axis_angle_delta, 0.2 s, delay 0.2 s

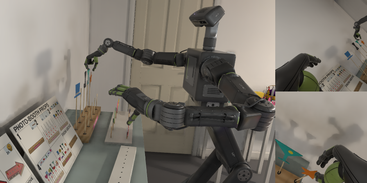R 683 -459 1087, 5 3 -100, 100 -6 4, 18, tips 15 31 124, 23 63 126, 7 63 125, -10 40 64, -22 40 58. L 446 423 1107, 55 -56 -62, -43 44 -79, 96, tips 15 12 123, 21 -106 124, 4 -106 125, -13 -107 122, -28 -104 102. Base. Camera 452 1234 1371, -6 -97 -24, -100 5 8

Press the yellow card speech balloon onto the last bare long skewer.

right position: -4.2 0.4 0.3; rotation: -0.98 -0.14 0.11 0.3; gripper: 1.7; thumb: 0.0 0.0 0.0; index: 0.0 0.0 0.0; middle: 0.0 0.0 0.0; ring: 0.0 0.0 0.1; little: 0.1 -0.1 0.2
left position: 0.0 0.1 0.0
base: 0.0 0.0 0.0
